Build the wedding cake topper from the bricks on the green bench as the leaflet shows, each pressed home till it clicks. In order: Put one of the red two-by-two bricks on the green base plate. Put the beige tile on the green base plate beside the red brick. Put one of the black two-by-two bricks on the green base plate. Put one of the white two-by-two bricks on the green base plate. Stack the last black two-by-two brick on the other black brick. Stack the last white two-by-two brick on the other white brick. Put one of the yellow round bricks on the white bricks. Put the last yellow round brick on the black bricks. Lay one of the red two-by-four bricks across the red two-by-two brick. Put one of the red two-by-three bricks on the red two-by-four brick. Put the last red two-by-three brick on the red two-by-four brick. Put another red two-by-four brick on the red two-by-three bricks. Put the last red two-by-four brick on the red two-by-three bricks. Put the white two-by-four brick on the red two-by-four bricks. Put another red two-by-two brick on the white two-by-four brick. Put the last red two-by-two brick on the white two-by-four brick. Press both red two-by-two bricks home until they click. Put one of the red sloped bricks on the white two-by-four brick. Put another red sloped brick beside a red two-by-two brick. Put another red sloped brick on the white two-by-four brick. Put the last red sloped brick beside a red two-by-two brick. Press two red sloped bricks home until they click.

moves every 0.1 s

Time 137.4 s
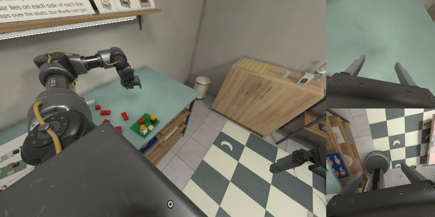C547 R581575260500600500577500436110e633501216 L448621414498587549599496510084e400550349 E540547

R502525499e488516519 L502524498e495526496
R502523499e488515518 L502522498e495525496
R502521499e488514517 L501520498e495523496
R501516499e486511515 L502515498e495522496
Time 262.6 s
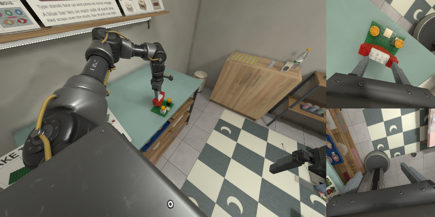C547 R581574259500600500577500436110e633501216 L492627403501600503478503403057e448535366 E540547

L495496488504457495500
L494496488503456494500
L495497488503457494500
L495497489502457493500e469507494
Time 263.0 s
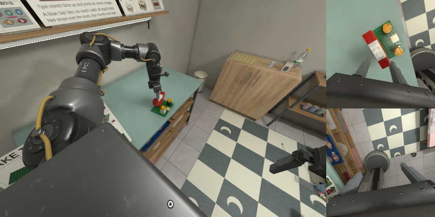C547 R581574259500600500577500436110e633501216 L489625399506599511537508407052e437537365 E540547

L495497488502457492500
L495497488502457491500
L496499489501463492500
L497501492500470494500
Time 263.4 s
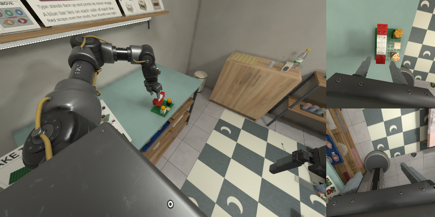C547 R581574259500600500577500436110e633501216 L487624395510598517580503440052e429539363 E540547

L499506495500481496500
L500511496500489498500
L501509497
hold
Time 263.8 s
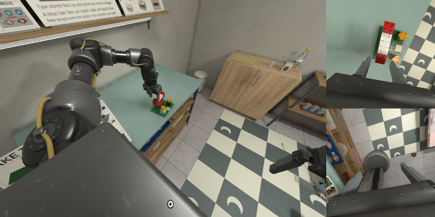C547 R581575259500600500577500436110e633501216 L486627394510598518588500452052e428541363 E540547

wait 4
L501501499
hold
hold
hold
L502508499
